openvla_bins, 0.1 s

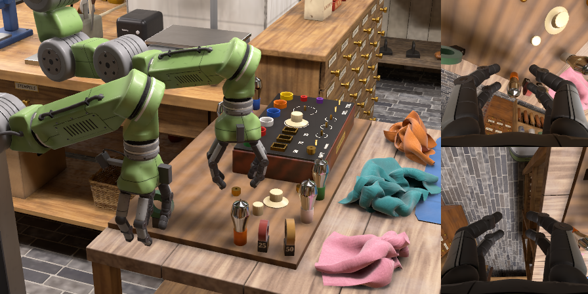R -134 146 1257, 0 90 43, 38 -40 84, 40, tips 18 -28 146, 18 28 146, -18 28 146, -18 -28 146. L 35 64 1463, 0 91 40, 99 -4 9, 48, tips 19 32 146, 18 -32 147, -18 -33 147, -18 32 147. Base. Camera 821, 0 -90 -43

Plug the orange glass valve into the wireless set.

128 128 128 128 128 128 81 128 128 128 128 128 128 128 128 128 128 128 128 129 132 113 129 138 132 99 128 128 128 128 128 128 128 128 128 128 128 128 128 128 128
